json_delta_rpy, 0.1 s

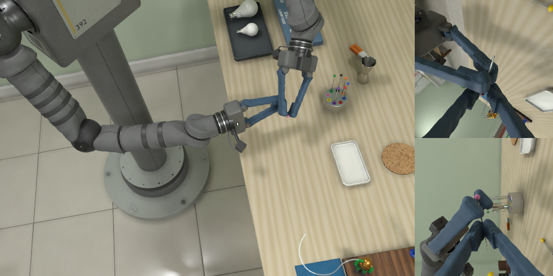R 601 190 115, 50 86 2, 11 -4 -99, 0. L 639 169 123, 34 -73 -59, 59 65 -47, 12. Camera 1006 -392 1129, -41 31 -86, 74 66 -12

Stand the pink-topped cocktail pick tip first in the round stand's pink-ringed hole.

{"left": {"position": {"x": 0.6, "y": 5.9, "z": 10.1}, "grip": 0.12}}
